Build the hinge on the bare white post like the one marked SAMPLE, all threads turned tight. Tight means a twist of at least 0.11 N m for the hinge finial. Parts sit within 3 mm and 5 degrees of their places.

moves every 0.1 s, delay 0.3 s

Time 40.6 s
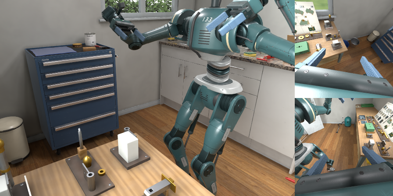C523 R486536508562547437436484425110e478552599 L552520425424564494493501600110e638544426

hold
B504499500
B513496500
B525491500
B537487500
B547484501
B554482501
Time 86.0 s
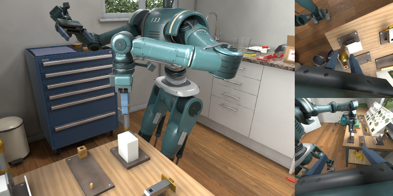C523 R425536498563547437436484425110e418552589 L483581414501600500501500400035e557539409

L500500500500444500500
L500500500500444500500
L500500500500444500500
L500500500500444500500
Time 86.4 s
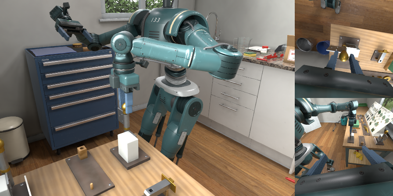C523 R425536498563547437436484425110e418552589 L483581414501600500560499420035e557539409

L500500500500444500500
L500500500500444500500
L500500500500444500500
L500500500500444500500
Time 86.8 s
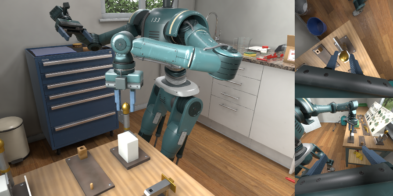C523 R425536498563547437436484425110e418552589 L483581414501600500600499501035e557540409

L500500500500445500500
L500501500500445500500
L499501500500444500500
L499500500500444500500
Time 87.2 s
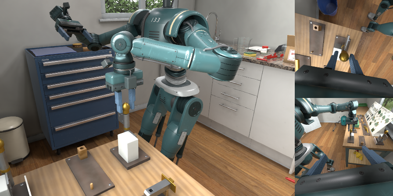C523 R425536498563547437436484425110e418552589 L483581414501600500573500568035e557540409

L500499500500444500500
L500500500500444500500
L500500500500444500500
L500500500500445500500
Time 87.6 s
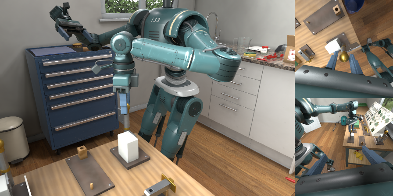C523 R425536498563547437436484425110e418552589 L483581414501600500489500599035e556541409

L500500500500444500500e500498500
L500500501500444500500
L500500500500444500500
L500500500500444500500
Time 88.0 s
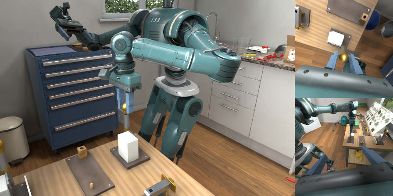C523 R425536498563547437436484425110e418552589 L483581414500600500426500567035e556542409

L500500500500444500500
L500500500500444499500
L500500500500445499500
L500500500500443500500
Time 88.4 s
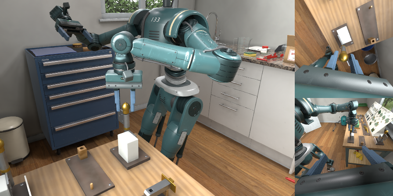C523 R425536498563547437436484425110e418552589 L483581414500600500400500490035e556541409

L500500500500447500500
L500500500500468500500
L500500500500489500500
L500500500500498500500
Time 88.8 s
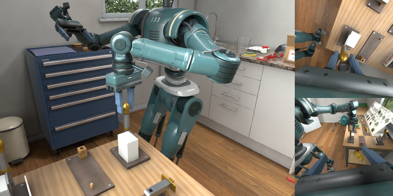C523 R425536498563547437436484425110e418552589 L483581414501600500447500415035e556542409

L500500500500500500486
hold
L500500500
hold
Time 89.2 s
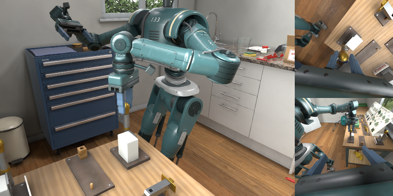C523 R425536498563547437436484425110e418552589 L483581414501600500456500410035e556543409

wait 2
L500500500500523500500
L500500500500546500500
L500500500500555500500
L500500500500556500500
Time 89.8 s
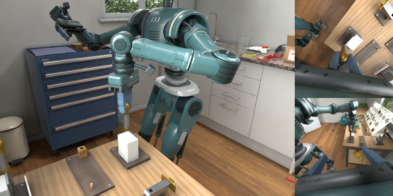C523 R425536498563547437436484425110e418552589 L483581414501600500453500412027e556542409

L501500500500557500500
L501500499500556500500
L500500499500555500500
L500500499500556500500
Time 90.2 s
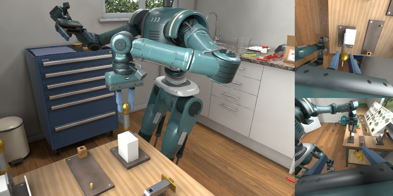C523 R425536498563547437436484425110e418552589 L483581414501600500407501464027e556542409

L500500500500556500500
L500500500500556501500
L500500500500556501500
L500500500500557500500
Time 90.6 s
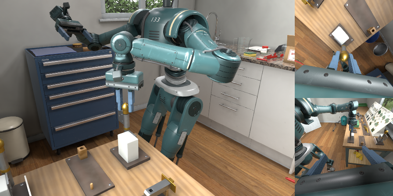C523 R425536498563547437436484425110e418552589 L483581414501600500410501544027e556542409

L500500499499555500500
L500500499500556500500e502495499
L500500499500556500500
L500500499500555501500
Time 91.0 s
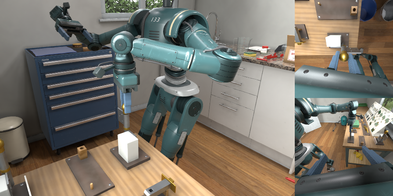C523 R426536498563547437436484425110e418552589 L483581414501600500473500596027e556541409

L500500499500555501500
L500500499499556500500
L499500500499556500500
L499500500500556500500
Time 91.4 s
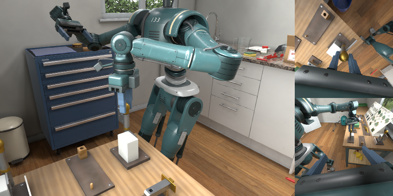C523 R425536498563547437436484425110e418552589 L483581414501600500553499585027e557540409

L499500500500555501500
L500500500500555501500
L500500500500556501500
L499500500500556500500
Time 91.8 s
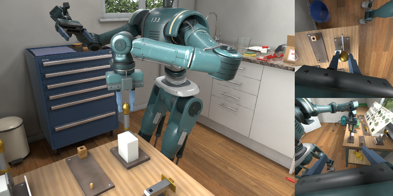C523 R425536498563547437436484425110e418552589 L483581414501600500600499508027e557540409

L499500500500556500500
L499500500500557500500
L500500500500557500500
L500500500500552500510
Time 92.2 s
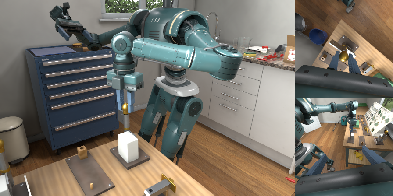C523 R426536498563547437436484425110e418552589 L483581414501600500580499440027e557540409

L500500500500532501508
L500500500500512501500
L500500500500502500500
hold
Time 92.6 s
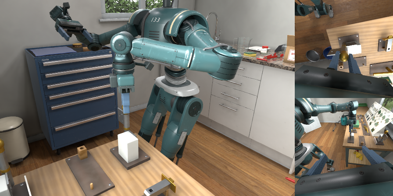C523 R425536498563547437436484425110e418552589 L483581414501600500505500400027e557539409

hold
hold
hold
L500500500500477500500
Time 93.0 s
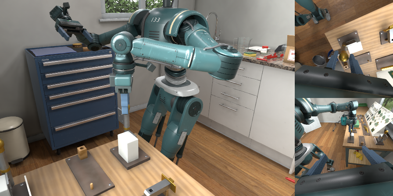C523 R425536498563547437436484425110e418552589 L483581414501600500501500400035e557539409

L500500499500454500500
L500500499500445500500
L500500500500444500500
L500500500500444500500
L500500500500444500500e499498500
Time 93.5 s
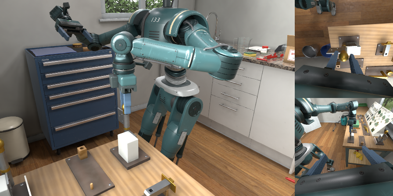C523 R425536498563547437436484425110e418552589 L483581414500600500552500415035e557540409

L500500500500445500500
L501500500500444500500
L501501500500444500500
L500500500500443500500
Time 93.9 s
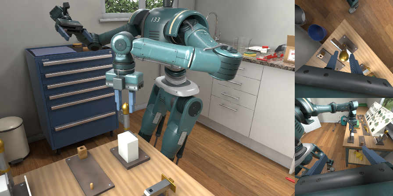C523 R425536498563547437436484425110e418552589 L483581414500600500598499481035e557539409

L500500500500444500500
L500500500500444500500
L500500501500444500500
L500500501500444500500
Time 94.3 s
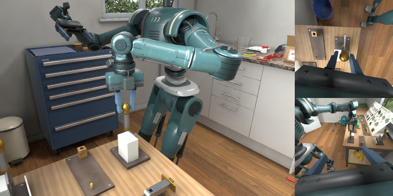C523 R425536498563547437436484425110e418552589 L483581414501600500586500551035e557540409

L500500500500444500500
L500500500500444500500
L500500500500445500500
L499500500500445500500
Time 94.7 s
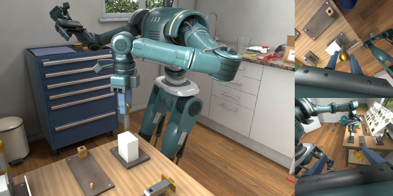C523 R425536498563547437436484425110e418552589 L483581414501600500509500600035e557541409

L499500500500444500500
L500500500500444500500
L501500500500444500500e500498500
L500500500500444500500
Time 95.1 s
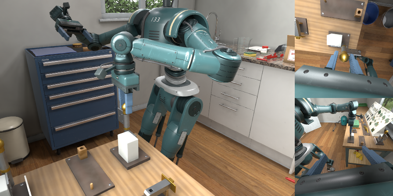C523 R425536498563547437436484425110e418552589 L483581414501600500433500575035e556542409

L500500500500444500500
L500500500500444500500
L500500500500444499500
L500500500500444499500
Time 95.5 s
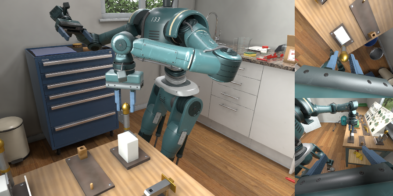C523 R425536498563547437436484425110e418552589 L483581414500600500401500512035e557541409

L500500500500444500500
L500500500500448500500
L500500500500468500500
L500500500500488500500
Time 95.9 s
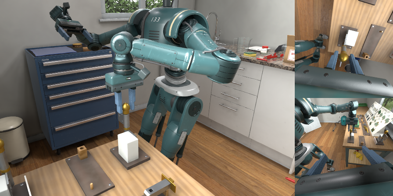C523 R425536498563547437436484425110e418552590 L483581414501600500432501426035e556542409

L500500500500498500500
L500500500500500500486
hold
hold
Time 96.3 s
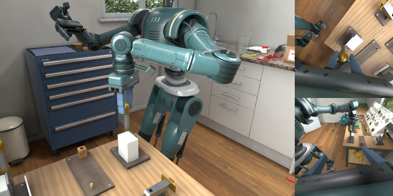C523 R425536498563547437436484425110e418552590 L483581414501600500456500410035e556542409

hold
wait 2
L500500500500523500500
L500500500500546500500
L500500500500555500500
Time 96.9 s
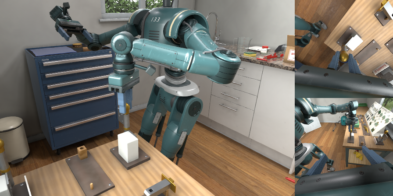C523 R425536498563547437436484425110e418552590 L483581414501600500456500410027e556543409

L500500500500556500500
L500500499500555500500
L500500499500556500500
L500500499499556500500
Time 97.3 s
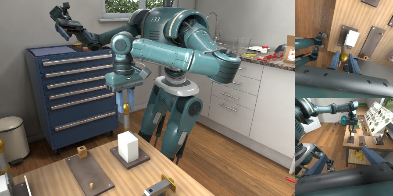C523 R425536498563547437436484425110e418552590 L483581414501600500411501454027e556542409

L500500500499556501500
L500500500500556500500
L500500500500556500500
L499500500500556500500
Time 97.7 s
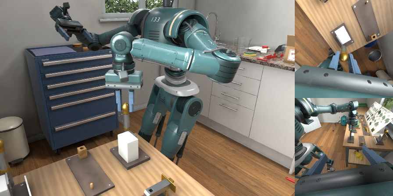C523 R425536498563547437436484425110e418552590 L483581414501600500406501535027e556542409

L500500500500555500500
L500500500500556500500e501495499
L500500500500557500500
L500500500500557501500
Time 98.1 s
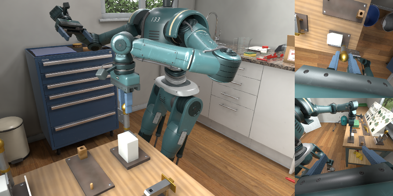C523 R425536498563547437436484425110e418552590 L483581414501600500453500588027e556541409

L500500500500556501500
L500500500499556500500
L499500499499555500500
L499500499500556501500
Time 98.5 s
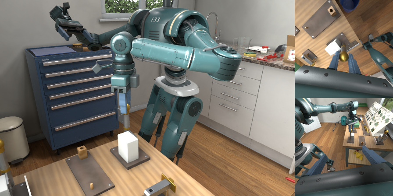C523 R425536498563547437436484425110e418552589 L483581414501600500533499594027e557540409

L500500500500557501500
L500500500500556501500
L499500500500556500500
L499500499500556500500
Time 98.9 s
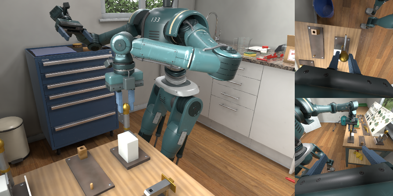C523 R425536498563547437436484425110e418552589 L483581414501600500596499529027e557540409

L500500499500556501500
L500500500500556501500
L500500500500556500500
L500500500500556500500
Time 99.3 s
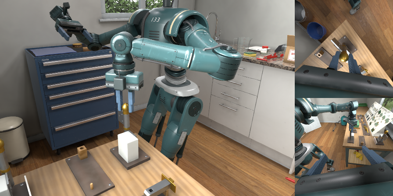C523 R425536498563547437436484425110e418552589 L483581414501600500586499448027e557540409

L500500500500553500510
L500500500500533500508
L500500500500512500500
hold
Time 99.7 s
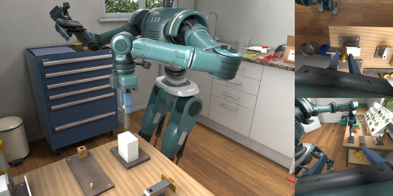C523 R425536498563547437436484425110e418552589 L483581414501600500530500405027e557539409

hold
hold
L500500500500477500500
L500500500500455500500
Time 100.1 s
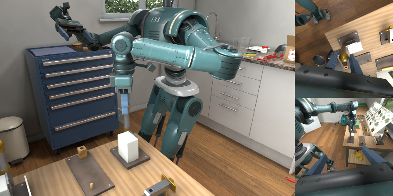C523 R425536498563547437436484425110e418552589 L483581414501600500501500400035e557539409

L500500500500446500500
L500500500500445500500
L500500500500444500500e499499500
L500500500500445500500
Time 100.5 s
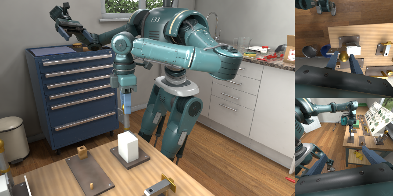C523 R425536498563547437436484425110e418552589 L483581414500600500551500414035e557540409

L500500500500445500500
L500501500500445500500
L500500500500446500500
L500500500500445500500
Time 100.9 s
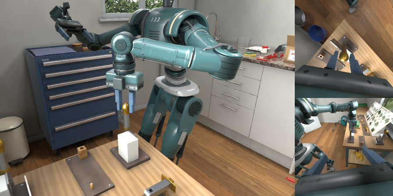C523 R425536498563547437436484425110e418552589 L483581414501600500598499479035e557540409

L499500500500445500500
L499500500500446500500
L500500500500446500500
L500500500500445500500
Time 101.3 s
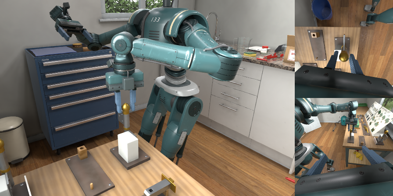C523 R425536498563547437436484425110e418552589 L483582414501600499588500548035e557540409

L500500500500444500500
L500500500500445500500e501496499
L500500500500445500500
L500499500500445500500
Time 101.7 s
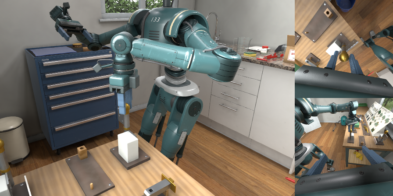C523 R425536498563547437436484425110e418552589 L483581414501600500516500599035e556541409

L500500500500445500500
L500500500500445500500
L500500500500445500500
L500500500500445500500
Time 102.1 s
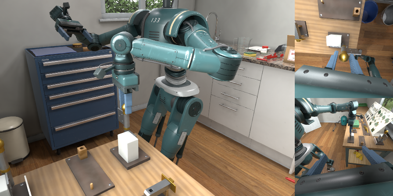C523 R425536498563547437436484425110e418552589 L483581414501600500447500585035e557540409

L500500500500445500500
L500500500500449500500
L500500500500468500500
hold
